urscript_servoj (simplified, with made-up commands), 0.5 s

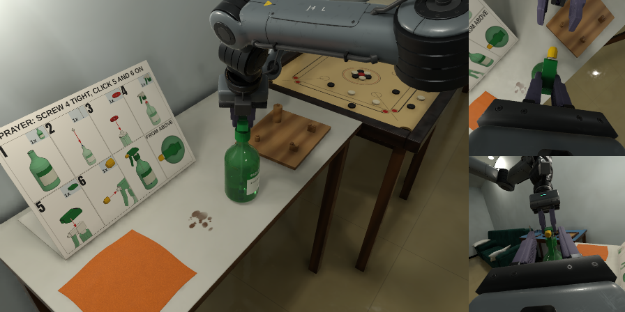R joints 35 32 -96 62 51 58 -106, 453 -60 234, 22 93 29, 97 -22 0, 45. L joints 64 27 -80 84 -71 -5 -143, 479 49 231, -9 -37 -93, -97 23 0, 23. Torso joints 599. Base. Camera 643 749 705, -16 -76 -63, -98 20 0
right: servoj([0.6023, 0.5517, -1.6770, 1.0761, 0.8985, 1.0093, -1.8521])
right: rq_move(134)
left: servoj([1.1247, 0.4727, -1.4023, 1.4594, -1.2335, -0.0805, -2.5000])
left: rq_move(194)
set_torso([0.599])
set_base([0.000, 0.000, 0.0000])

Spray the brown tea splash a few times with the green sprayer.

right: servoj([0.6022, 0.5512, -1.6764, 1.0750, 0.8984, 1.0099, -1.8518])
left: servoj([1.1259, 0.4737, -1.4010, 1.4604, -1.2346, -0.0789, -2.4997])
left: rq_move(255)
